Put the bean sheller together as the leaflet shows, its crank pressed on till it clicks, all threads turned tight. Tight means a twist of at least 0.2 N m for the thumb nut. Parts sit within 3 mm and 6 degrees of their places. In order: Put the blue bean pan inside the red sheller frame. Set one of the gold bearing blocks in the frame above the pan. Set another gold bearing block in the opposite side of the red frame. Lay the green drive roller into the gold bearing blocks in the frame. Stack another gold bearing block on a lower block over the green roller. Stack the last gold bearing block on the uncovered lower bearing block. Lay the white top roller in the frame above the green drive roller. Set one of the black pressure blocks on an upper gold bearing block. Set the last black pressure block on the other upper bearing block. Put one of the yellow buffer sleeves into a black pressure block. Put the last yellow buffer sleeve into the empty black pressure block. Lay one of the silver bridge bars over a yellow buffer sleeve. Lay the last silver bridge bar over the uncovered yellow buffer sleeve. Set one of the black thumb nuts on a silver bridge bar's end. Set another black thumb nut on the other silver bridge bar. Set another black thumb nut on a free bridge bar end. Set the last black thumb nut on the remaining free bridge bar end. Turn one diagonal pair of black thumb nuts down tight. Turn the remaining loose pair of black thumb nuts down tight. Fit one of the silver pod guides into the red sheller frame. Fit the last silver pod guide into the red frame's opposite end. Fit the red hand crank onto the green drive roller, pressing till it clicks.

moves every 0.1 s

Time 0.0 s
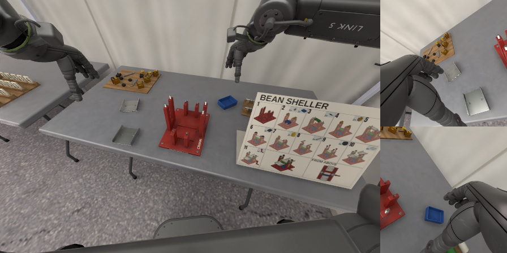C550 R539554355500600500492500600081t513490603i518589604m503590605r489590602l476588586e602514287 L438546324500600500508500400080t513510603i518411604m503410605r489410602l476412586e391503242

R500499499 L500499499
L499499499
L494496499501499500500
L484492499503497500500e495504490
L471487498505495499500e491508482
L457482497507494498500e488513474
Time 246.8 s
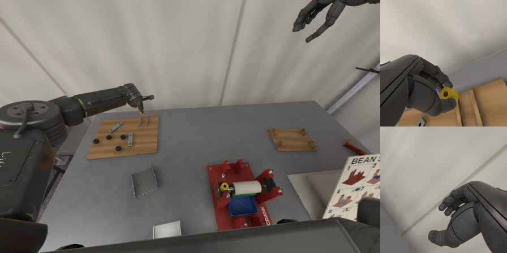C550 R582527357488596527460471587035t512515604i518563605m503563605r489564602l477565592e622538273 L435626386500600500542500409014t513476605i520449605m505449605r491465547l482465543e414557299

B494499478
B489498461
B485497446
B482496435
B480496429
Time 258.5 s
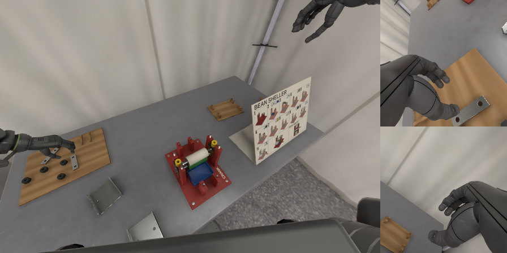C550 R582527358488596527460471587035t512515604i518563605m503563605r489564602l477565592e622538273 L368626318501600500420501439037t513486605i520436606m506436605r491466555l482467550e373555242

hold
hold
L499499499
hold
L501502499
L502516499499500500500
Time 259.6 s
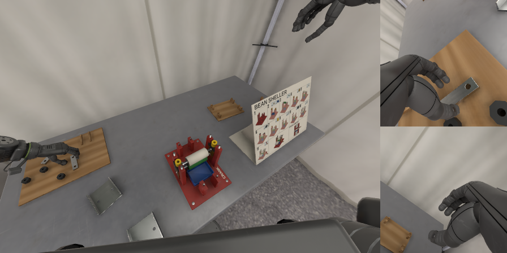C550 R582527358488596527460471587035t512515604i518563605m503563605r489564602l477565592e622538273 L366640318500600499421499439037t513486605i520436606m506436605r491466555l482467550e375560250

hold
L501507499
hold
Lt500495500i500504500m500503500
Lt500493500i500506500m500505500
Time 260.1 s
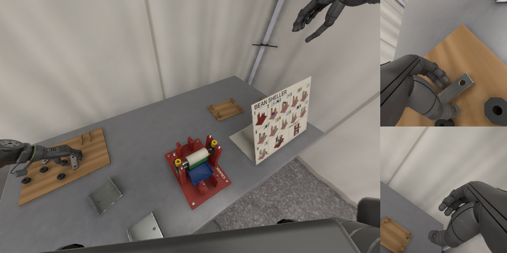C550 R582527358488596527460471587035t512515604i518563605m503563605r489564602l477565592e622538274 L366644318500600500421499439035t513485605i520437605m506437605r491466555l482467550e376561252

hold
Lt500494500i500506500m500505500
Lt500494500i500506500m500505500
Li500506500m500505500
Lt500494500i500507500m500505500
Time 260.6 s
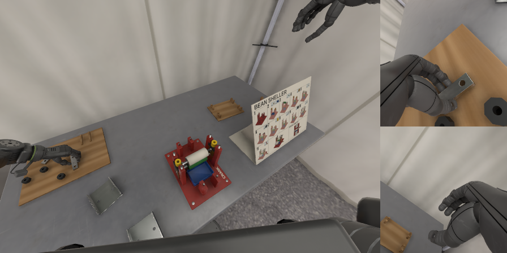C550 R582527358488596527460471587035t512515604i518563605m503563605r489564602l477565592e622539274 L366644318499600500421499439020t513478605i521445606m506444605r491466555l482467550e376561252

Lt500498499i499502499m500503500
Lt501489497i499505498m500503498l500500499
Lt502480494i498509497m499507497r500500497l501500498
L500499499t502474490i498512496m499510495
L500495499l501499498
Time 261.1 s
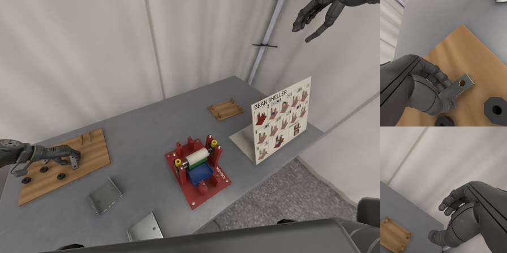C550 R582527358488596527460471587035t512515604i518563605m503563605r489564602l477565592e622538274 L365644318499600499421499439017t513476605i520446606m505446605r491466554l482467549e376561252

L500489499i498513496r500500498l501500498
L500478500m500511496r500500498
L501468499t503477492r500500498l500500498
L501460499
L501458499m499511495r500500498l500500498
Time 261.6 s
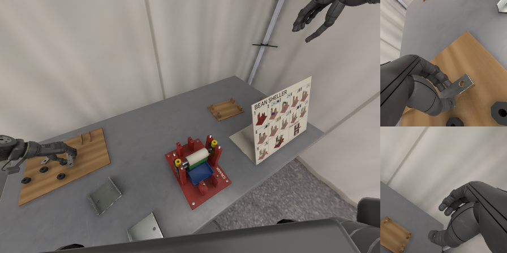C550 R582527358488596527460471587035t512515604i518563605m503563605r489564602l477565592e622538273 L366636318499600500421499439016t512475605i520446606m506446605r492466551l482467546e375558247

L500468499
L500481499
Lt503476491r500499498l500499499
hold
hold
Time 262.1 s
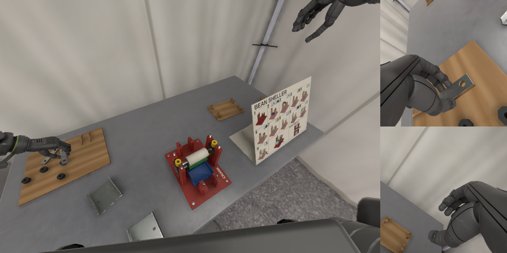C550 R582527358488596527460471587035t512515604i518563605m503563605r489564602l477565592e622538273 L365628318499600499421499439016t512476605i520447606m505446605r492465548l482466544e374556244

hold
hold
L501499499
L503499499
hold
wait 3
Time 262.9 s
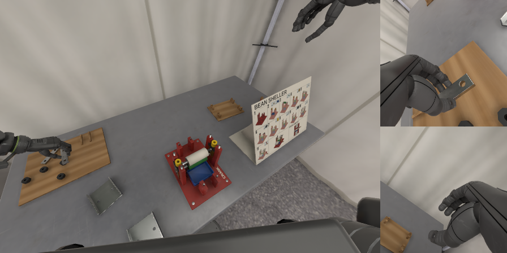C550 R582527358488596527460471587035t512515604i518563605m503563605r489564602l477565592e622538274 L366628318499600499421499439016t512476605i520447606m505446605r492465548l482466544e374556244

L521489506500501499500
L542480513
L560472519
L566470521501501500500
L568469521501502500500
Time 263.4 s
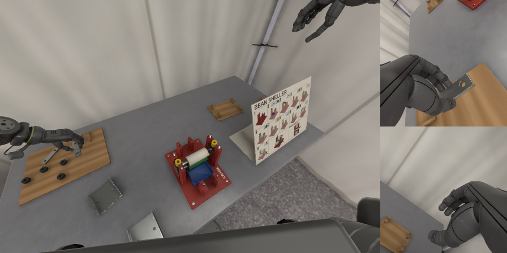C550 R582527358488596527460471587035t512515604i518563605m503563605r489564602l477565592e622538274 L383620324500600499420499440016t512476605i520447606m505446605r492465548l482466544e373554243

L568469521
L568468521500502499500
L568469521500502499500
L567469521
L567470521e509489531
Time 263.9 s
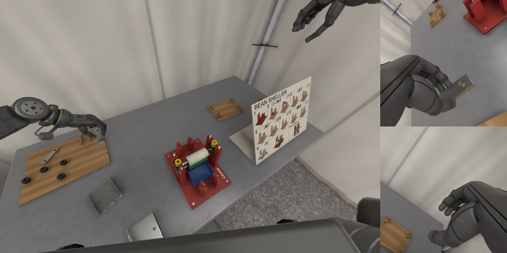C550 R582527358488596527460471587035t512515604i518563605m503563605r489564602l477565592e622538273 L410608332500600499419499442016t512476605i520447606m505446605r492465548l482466544e374552249

L567469521501502499500e511487536
L568470520e513484537
L569471517e516483539
L570473514500502499500
L572477508
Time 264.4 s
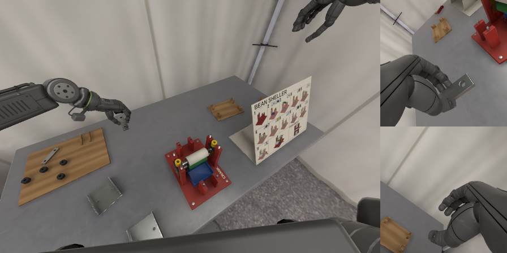C550 R582527357488596527460471587035t512515604i518563605m503563605r489564602l477565592e622538273 L438597340500600500417500444016t512476605i520447606m505446605r492465548l482466544e380546263

L573481503500502499500
L575485496
L575489491501502499500e526483535
L575493485
L574496481
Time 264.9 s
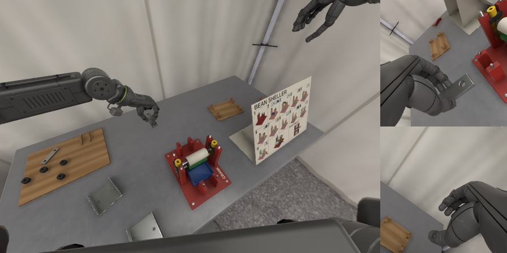C550 R582527357488596527460471587035t512515604i518563605m503563605r489564602l477565592e622538273 L467592338501600500416500446016t512476605i520447606m505446605r492465548l482466544e389540277

L573498478500502499500
L573499477e540484535
L573499477500502499500
L573499477
L573499477500502499500
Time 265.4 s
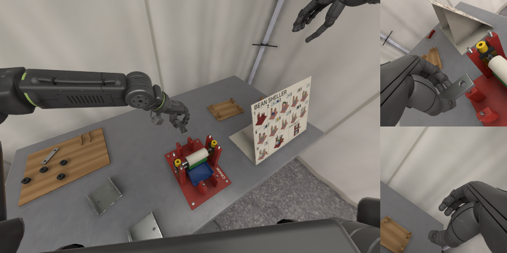C550 R582527357488596527460471587035t512515604i518563605m503563605r489564602l477565592e622538273 L496592329501600500415500448016t512476605i520447606m505446605r492465548l482466544e405533291

L572499477e558492531
L572499477e562493528
L570501477500501499500e562495524
L557512481e554505520
L541522486e540512515
